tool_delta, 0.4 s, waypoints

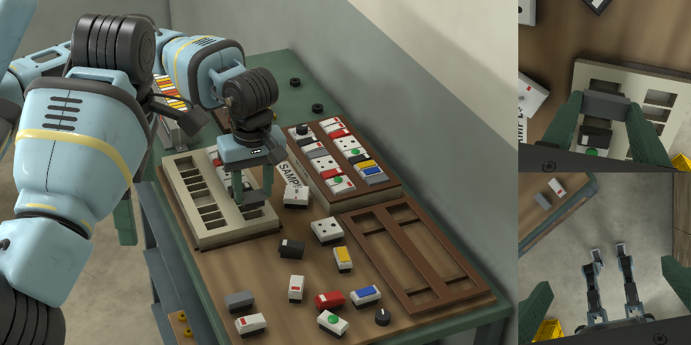R -156 575 701, 0 100 0, -7 0 -100, 110. L -24 841 1049, 0 100 0, -95 0 -32, 44. Base. Camera 934, -1 60 80, 100 2 0

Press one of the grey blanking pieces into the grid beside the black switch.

R500500500500500500500 L500502502500500496490 B500500500
